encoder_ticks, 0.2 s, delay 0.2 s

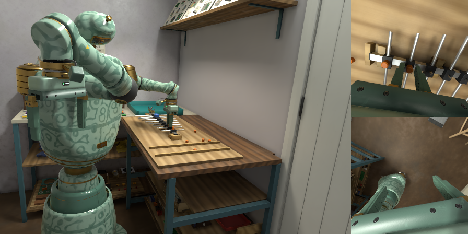R joints 97 -24 59 114 8 163 16, 412 -390 271, 0 0 -100, 0 -100 0, 110. L joints 121 122 -117 138 111 -110 -77, 243 458 75, 0 0 -100, -76 65 0, 25. Torso joints 251. Base. Camera 892 -747 440, -44 87 -23, 88 46 6
3155,1772,2725,3348,2144,3897,2230,110,3427,3438,712,3615,3310,792,1177,25,251,0,0,2048

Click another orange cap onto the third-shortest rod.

3154,1772,2725,3346,2144,3898,2231,110,3388,3396,788,3626,3375,776,1281,30,251,0,0,2048
